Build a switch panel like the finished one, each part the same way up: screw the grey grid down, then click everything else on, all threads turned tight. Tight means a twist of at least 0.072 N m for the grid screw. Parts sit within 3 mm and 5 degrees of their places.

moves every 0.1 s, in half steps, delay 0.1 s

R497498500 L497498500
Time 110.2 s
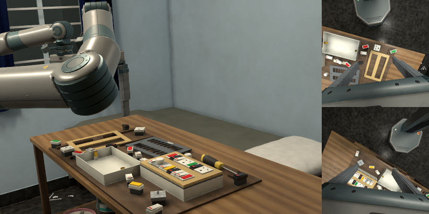C514 R455571510500600500416500554128e459536432 L400581628500600500416500554128e316527639

B503498495
B510494483
B521488467
R504502499 B530481452
B537476441
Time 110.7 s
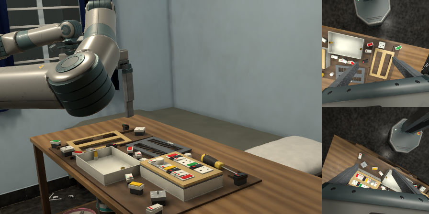C514 R460570503500600500420500559128e459535427 L414581624501600500419500559128e328527640

B540473434
B541472431
B540473433
B536477440
B530481450
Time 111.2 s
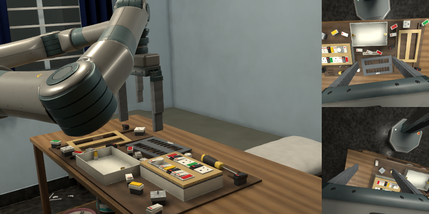C514 R484571470499600500438500579128e460536395 L471581600500600500438500579128e395527638

B521486464
B512493480
hold
hold
hold
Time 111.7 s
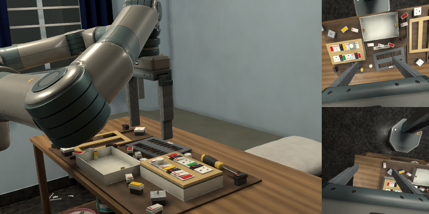C514 R486570461500600500444500583128e459536388 L483581591500600500444500583128e410526635

hold
hold
hold
hold
hold
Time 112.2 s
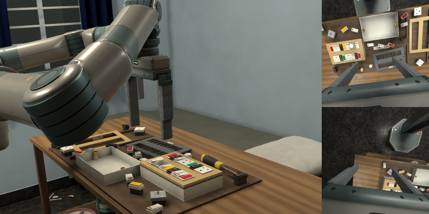C514 R487571461500600500444500583128e459536388 L483581591500600500444500583128e411527634

L496498501
hold
L503502500500502497500
L507502502502504493500
L513504502504508489500
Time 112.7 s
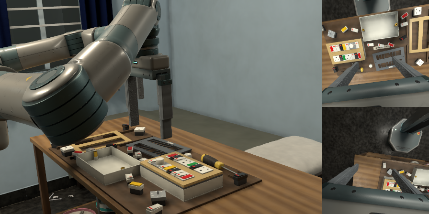C514 R487571461500600500444500583128e459536388 L484582591501600500444500583128e410527634

L520504504505512488500
L525506505507514484500
L532508504507518478500
L537508503509522474500
L544504502511526470500e497518508
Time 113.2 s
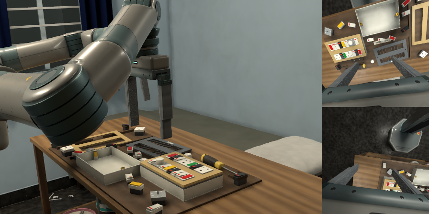C514 R487571461500600500444500583128e459536388 L490583592514599504454503589128e410528636

L550500499512528468500e497524508
R497498500 L554496496514532464500e495524510
L559492492516536460500e494522511
L561484485518542456500e490526516
L563474478522546452500e489528518
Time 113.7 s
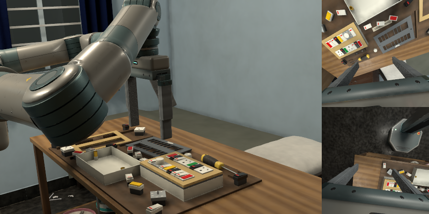C514 R487571461500600500444500583128e459536388 L501583591539592508476502597128e408532638

L559464468524550448500e489530518
L556456457527554445500e489528515
L551444446528556444500e487528516
L542432435531560441500e487528516
Re501494502 L530420424534562439500e484532519
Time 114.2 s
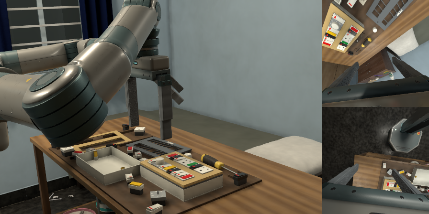C514 R487571461500600500444500583128e459536388 L513574582572569502512485598128e406537642

L519416423539562435500
L516418439545558435500
L515426466549550434500
Re501498502 L515436490553546436500e466518534
Re501498502 L504442502556546436500e459510541
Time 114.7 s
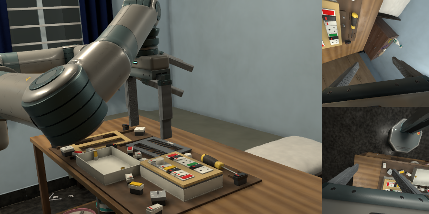C514 R487571461500600500444500583128e459536388 L518559571593534485532445577128e401542647

Re503498500 L490442498556548439500e453502543
Re500498503 L472432482547550441500e451500542
L454422468535552446500e455496539
L436420460528554452500e455492536
Re503498500 L422432456526556459500e452492536
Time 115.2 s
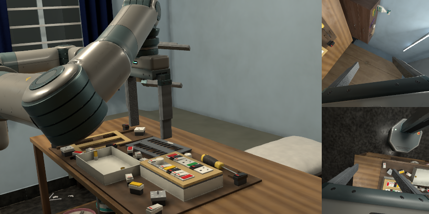C514 R487571461500600500444500583128e459536388 L513545568591504458524413544128e391541656

L409450459528556465500e453494535
L399474463533556471500
L391498472537554476500
L388522480542554482500e454496529
L386544493546552489500e451496529
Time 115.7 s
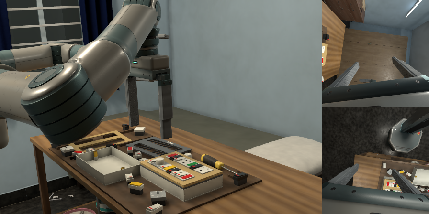C514 R487571461500600500444500583128e459535388 L493540560569501427516402513128e381538663

L389564509550548494500e450490527
L390582526554544498500e453492525
L392594543558540503500e450490525
L396602560559534507500e451494523
L402608579562530510500e456490519
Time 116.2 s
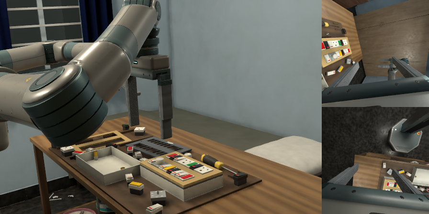C514 R487571461500600500444500583128e459536388 L472557566544531416513405471128e370536668

L409610594561526513500e458492518
L414608608563520517500e461494515
L419602620561516519500e456492517
L421592629559510520500e459492514
L423582635558508521500e461490513
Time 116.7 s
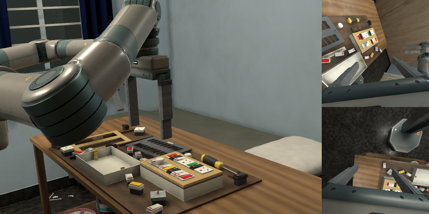C514 R487571461500600500444500583128e459536388 L456577585529565430514425436128e362535672

L427572639556504523500e467492510
L430560639554500522500e468492509
L431548638551498522500e468494509
L435538633547496521500e468498509
L438530627544494520500e474496507
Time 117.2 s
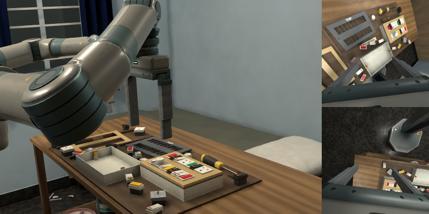C514 R487571461500600500444500583128e459536388 L440591616515591462523460412128e352534675

L442522616540492519500e474498507
L445514608538492517500e480494504
L450508596534492515500e484496503
L454504584530492514500e484496503
L459500572525492510500e484498503
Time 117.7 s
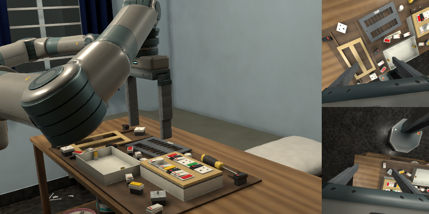C514 R487571461500600500444500583128e459536388 L430595637506599488531487406128e346533676

L464498560521492509500e489498502
L471496549516494507500e493498501
L479496537514496507500e496500501
L485498523
L490498513
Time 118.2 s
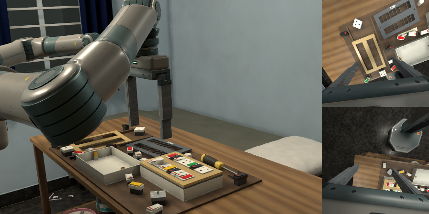C514 R487571461500600500444500583128e459536388 L425594647501600499535499406128e344533676

hold
hold
L497498500
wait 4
L496498498
hold
hold
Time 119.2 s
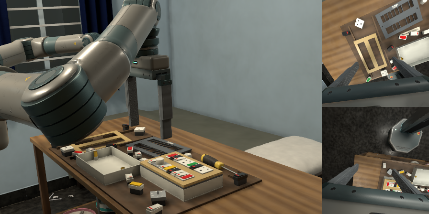C514 R487571461500600500444500583128e459536388 L424594648500600500535500406128e344533676

hold
R501480510500504500500 L509480498500498500500
R505468525500508500500 L526470493500496500500
R515482561500518500500 L564488482500490500500
R526514594500528500500 L597526472500486500500
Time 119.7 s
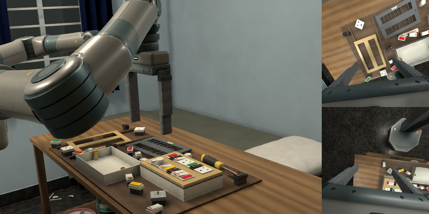C514 R488568465500600500447500585128e462531390 L428591647500600500538500407128e348531675

R534544619500536500500e558410574 L623560465500484500500
R538562631500540500500e564410590 L635578463500482500500
R537568635502540499500 L639584462500482500500
R535572636503542497500 L639586459502482499500
R535572636503542497500 L639586459502480499500
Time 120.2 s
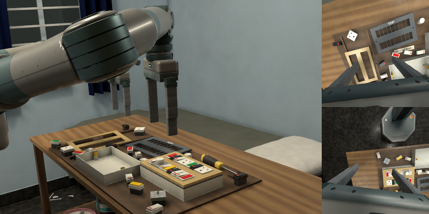C514 R496579490499600499472501596128e474514408 L455606640499600499549500413128e375538666

R536574637503542497500 L639586459502480496460
R538574639502542499500 L639588459502480496460
R538574639502542499500e569500644 L636586462502482496468
R538572639503542497500e561510645 L623578465500484497500
R538574639503540497500 L604564471502486499500
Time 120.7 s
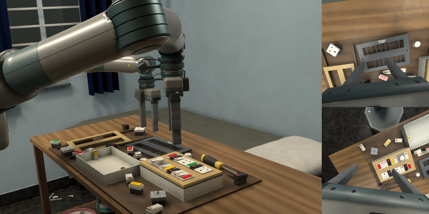C514 R504594518499600499501501600128e488509437 L483623632499600499560500420078e400548647

R538574639503540497500 L568542481
R536572640503542497500
R536572640503542497500 L509506498502498496500
R535572639503542497460e523542652
R536572637502542499460e514548654
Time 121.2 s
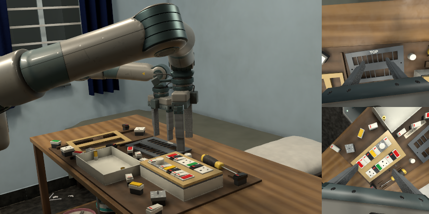C514 R512609546500600499530501595113e496514467 L492629629500600500563500422078e408551639

R537572635502540499460e505554654
R535564620502536499460e498554639
R528554603503530497460
R518534567503522497473
R509516535
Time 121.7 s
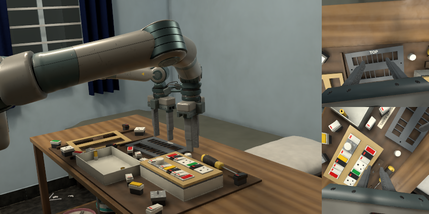C514 R519622567499600499551501586021e496522489 L492629629500600500563500422078e407551639

hold
R500498503
hold
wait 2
L497498500
R496496498
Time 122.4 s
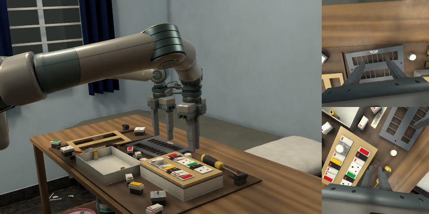C514 R519623570500600500554500584020e496524494 L492629629500600500563500422078e407551639

hold
hold
R497496500
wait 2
L497508500
L497520500
L497534500
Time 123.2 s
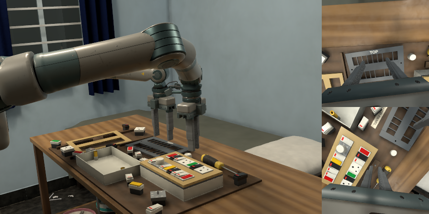C514 R519623570500600500554500584020e496524493 L492630629500600500563500422078e407552639

L497542500
L496542498
L496536498
L496522498
L497510500500500500484
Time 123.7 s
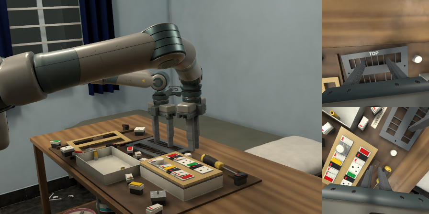C514 R519623570500600500554500584020e496524493 L492638629500600500563500423078e408557638

hold
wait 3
L497498500500500500492
L497496500
L497482500
L497462500
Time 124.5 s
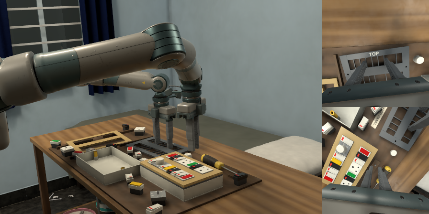C514 R519623570500600500554500584020e496524493 L492638629500600500563500423070e408557638

L497442500
L495428497
L487414488
L473404475500502500500
L446420446500504500500
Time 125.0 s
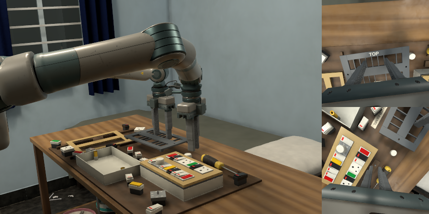C514 R519623570500600500554500584020e496524493 L491624628500600500563500422070e406549641

L415446417498506501500
L394474396498506501500e455482546
L385488388498506501500
L383496382497506503500
L381500380497506503500
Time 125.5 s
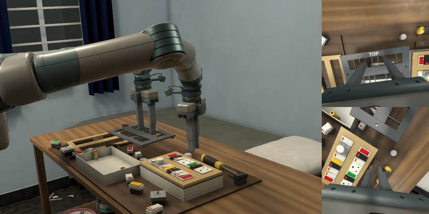C514 R519623570500600500554500584020e496524493 L472618608501600501560500420070e397544650

L381502380498508504500
L384508383
L398522400500506503500
L419536422
L449532449
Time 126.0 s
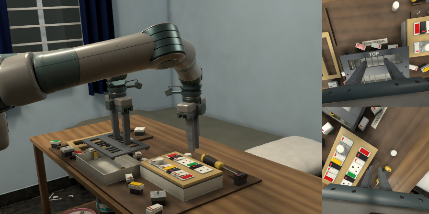C514 R519623570500600500554500584020e496524493 L451620587501600501557500418070e396546651

L474520472498502501500
hold
hold
hold
hold
R499512498 L497508500
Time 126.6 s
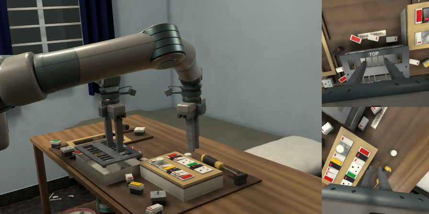C514 R519623570500600500554500584020e496524494 L448623583500600500556500417070e397548651

R499528498 L498520501
R499548498 L498530501
R499558498499500498500 L498534501
R500558497 L498530501
R499550498 L497524500
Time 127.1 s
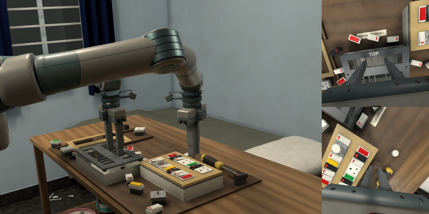C514 R519631570500600500554500584020e496530495 L448628584500600500556500417070e397552650

R499532498 L497514500
hold
hold
hold
R497500500500500500487
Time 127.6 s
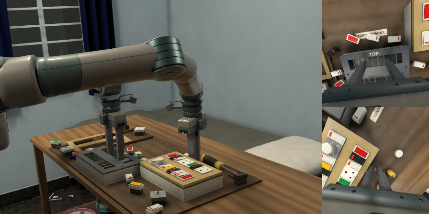C514 R520636570500600500554500584020e497532496 L448631584500600500556500417070e396553650

hold
R497498500
hold
hold
R499498498500500500497
hold
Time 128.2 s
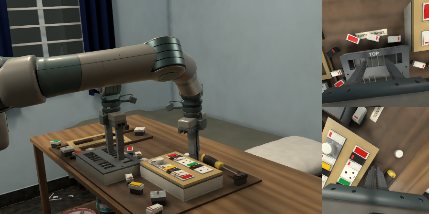C514 R519636570500600500554500584008e497532496 L448631584500600500556500417070e396553650

hold
R497498500
R497494500 L497502500500500500510
R497474500 L497502500500500500509
R497448500 L499498498
R497422500e496458493 L499482498
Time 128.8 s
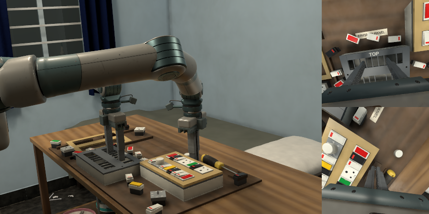C514 R520633570500600500554500584008e497531495 L448631584500600500556500417079e396553650

R491408502502498499500e495448494 L494466505
R465410512500488500500 L475452532e472466526
R429422522500476500500 L451446566e439462552
R389448537500462500500 L429452601e404464575
R362472548500452500500 L416462620e379474583
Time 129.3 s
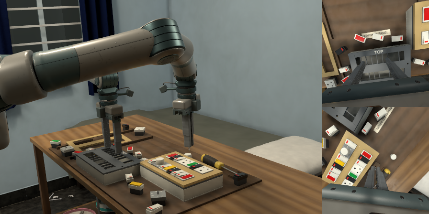C514 R513618572500600500547500588008e495521494 L444624590500600500556500417079e393548654

R347492552498448501500 L408472629e363478583
R343502553498446501500 L406474631
R340510550498446501500 L405478632
R341510552500444500500 L408474632
R340512550500444500500 L406474631
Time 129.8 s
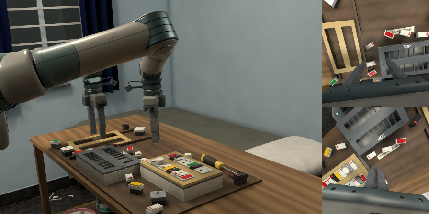C514 R480617584501600500508500600008e491516506 L424618619500600500556499417079e358543673

R340514550500444500500e462504594 L406476631e346484535
R341514552500446503500e456506599 L406476631e348484525
R341514552500446503500 L410476628e353488516
R343514551500446503500 L418478616e372494507
R345512549500446500500 L432482596e398496501
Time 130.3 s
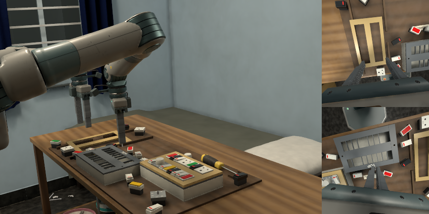C514 R447621595501600499469501595008e481517526 L405613646500600499556499417079e327540678

R361512543500452500500 L454488563e433496499
R382510535501458502500 L476492531
R422506522501472502500
hold
hold
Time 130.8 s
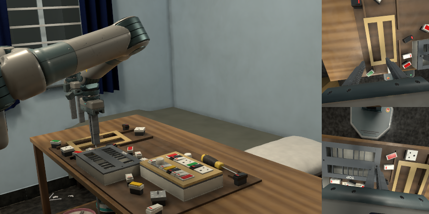C514 R426623602501600499446501584008e472519540 L400612654500600500556500417079e318540678

hold
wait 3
L500498497
R502498496 L502498496
hold
hold
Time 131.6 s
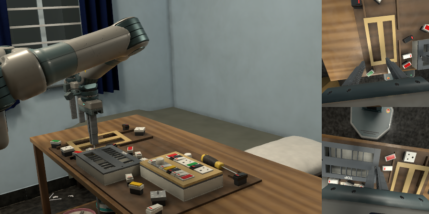C514 R425623602501600500445501583008e472519541 L400612654500600500556500417079e319540678

hold
hold
R502506499
R502514499
R500522500
R500526500
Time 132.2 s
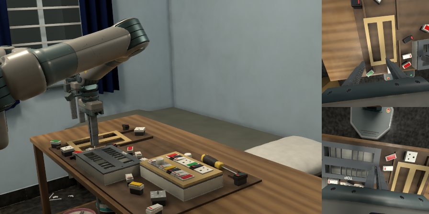C514 R426624602501600500445501583008e472520541 L400612654500600500556500417079e319540678

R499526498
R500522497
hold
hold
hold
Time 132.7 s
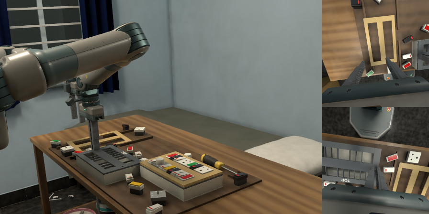C514 R426628602501600500445501584008e472523542 L400612654500600500556500417079e319540678

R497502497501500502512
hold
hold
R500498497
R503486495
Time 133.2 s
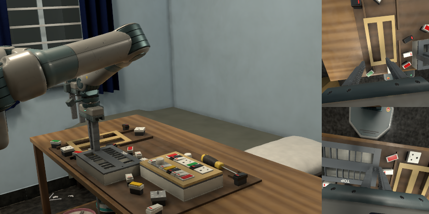C514 R426629602500600500445500584020e472524542 L400612654500600500556500417079e319540678

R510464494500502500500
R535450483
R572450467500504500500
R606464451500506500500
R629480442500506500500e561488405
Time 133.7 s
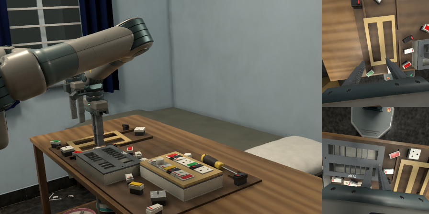C514 R435621599500600500447500585020e478519533 L400612654500600500556500417079e319540678

R638490437500506500500e558494402
R641494437500506500500
R641496437499508498500
R642498436499508498500
R642500436499508498500
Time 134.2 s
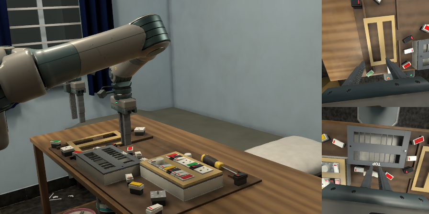C514 R464620586500600500451500587020e489519512 L400612654500600500556500417079e319540678

R641498437500506500500e533512413
R641498437500506500500
R642496436502506499500
R642498436500508497500
R642498436500508497500
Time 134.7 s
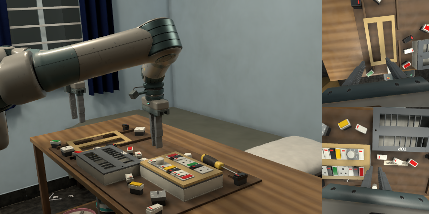C514 R493620574500600500455500589020e495522494 L400612654500600500556500417079e318540678

R641498437499508498500e513518447
R641500437499508498500e510520457
R631506440e508524467
R613514448500506500500e507532478
R582516461e505528490
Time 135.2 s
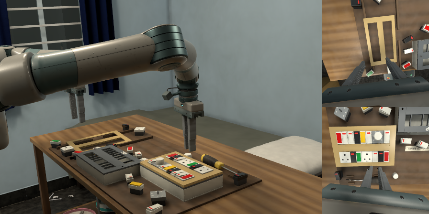C514 R520621562499600500459500591020e498526484 L400612654500600500556500417079e318540678

R547512478
hold
R505500496500500497500
hold
hold
